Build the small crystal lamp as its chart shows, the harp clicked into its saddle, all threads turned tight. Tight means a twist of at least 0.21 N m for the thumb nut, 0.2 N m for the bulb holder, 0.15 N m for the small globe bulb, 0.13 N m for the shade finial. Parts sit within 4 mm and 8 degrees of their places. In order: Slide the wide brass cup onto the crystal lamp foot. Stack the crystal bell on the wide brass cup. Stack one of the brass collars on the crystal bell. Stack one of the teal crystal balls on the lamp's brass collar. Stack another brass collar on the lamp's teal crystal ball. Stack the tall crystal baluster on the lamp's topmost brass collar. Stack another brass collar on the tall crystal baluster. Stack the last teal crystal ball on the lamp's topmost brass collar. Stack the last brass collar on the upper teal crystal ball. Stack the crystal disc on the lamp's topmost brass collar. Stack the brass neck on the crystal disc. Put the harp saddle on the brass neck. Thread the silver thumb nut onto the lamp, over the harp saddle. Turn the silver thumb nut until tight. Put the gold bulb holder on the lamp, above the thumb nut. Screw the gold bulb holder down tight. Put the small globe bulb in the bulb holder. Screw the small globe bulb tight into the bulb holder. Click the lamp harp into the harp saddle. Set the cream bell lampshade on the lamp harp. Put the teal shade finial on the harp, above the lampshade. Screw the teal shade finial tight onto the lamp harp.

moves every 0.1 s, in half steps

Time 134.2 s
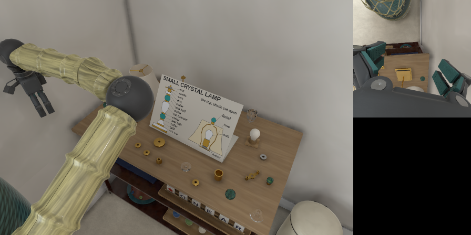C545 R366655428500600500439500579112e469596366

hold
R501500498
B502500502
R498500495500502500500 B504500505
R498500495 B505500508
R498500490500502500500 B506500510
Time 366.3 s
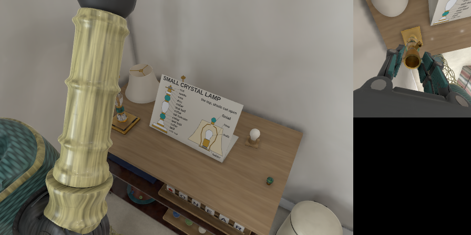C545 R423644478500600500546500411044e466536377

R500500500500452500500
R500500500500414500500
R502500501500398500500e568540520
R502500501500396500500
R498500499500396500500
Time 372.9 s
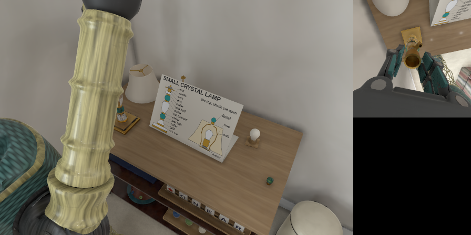C545 R423644478500600500552500415044e469538378

R502500501500404500500
R502502501500396500500e570544521
R500500500500396500500
R498500499500396500500
R500500500500396500500e554548520
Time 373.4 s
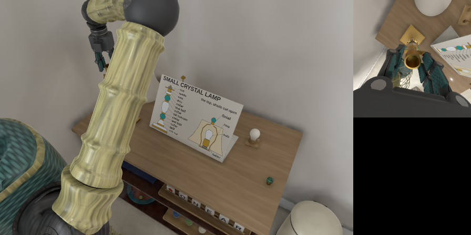C545 R423644478500600500599500484044e487550383

R502500501500396500500
R498500499498398499500
R498500499498398499500
R500502500500396500500
R500502500499396502500e536548518
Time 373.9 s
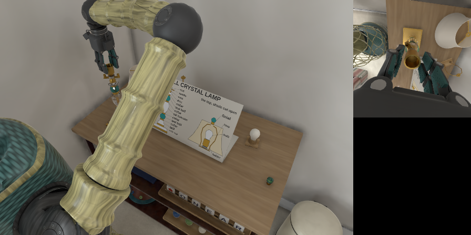C545 R423644478500600500560500580044e500564388

R500500500500396500500
R497500501500396500500
R498500499500396500500
R500500500500398500500
R500500500500398500500
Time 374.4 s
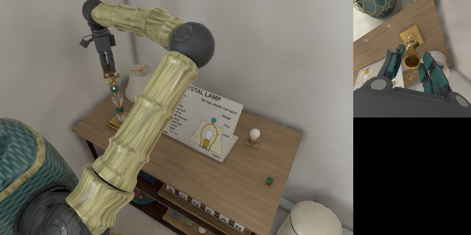C545 R423644478500600500466500594044e508577393

R498502499500396500500
R500502500498396499500
R500500500500396500500
R500500500500396500500
R498500499501396498500
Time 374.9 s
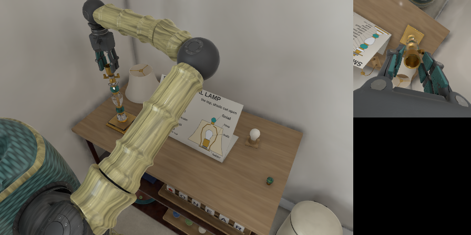C545 R423644478500600499403500523044e512589397

R498500499500396500500
R500500500500398500500
R500502500500424500500
R500500500500466500500
R498500499
